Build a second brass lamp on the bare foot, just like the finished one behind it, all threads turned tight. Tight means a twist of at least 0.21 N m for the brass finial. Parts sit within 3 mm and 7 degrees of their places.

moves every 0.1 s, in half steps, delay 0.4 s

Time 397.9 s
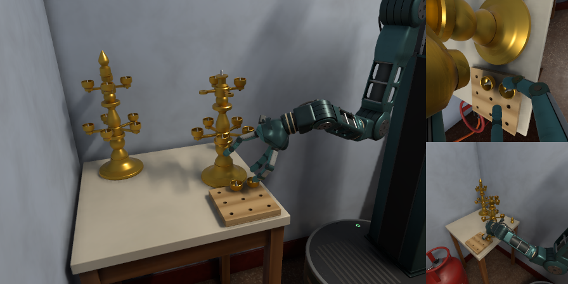C524 R522616458445584496582553476082t500420653i517510652m458524652e620599491

hold
hold
R500500500
hold
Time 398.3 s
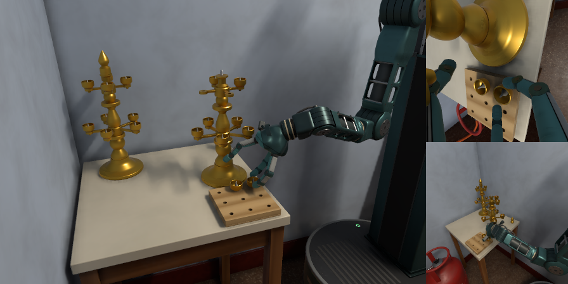C524 R522622458446584496582552477082t500420653i517510652m458524652e621599492

Ri497499500m505497500
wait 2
Ri497499500m504498500
Rm504498500
Ri497499500m504498500
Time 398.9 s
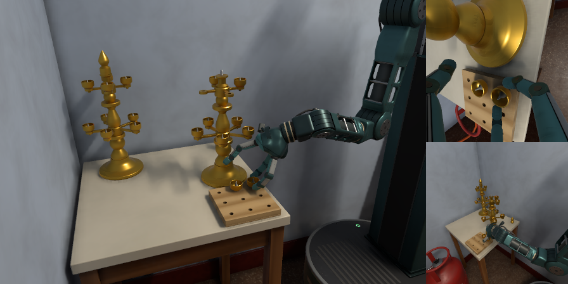C524 R522623459446584496582552477079t500420653i515509652m461522653e621599492

Ri497498500m504498500
Ri497498500m504498500
Ri496498499m505497499
Ri496498498
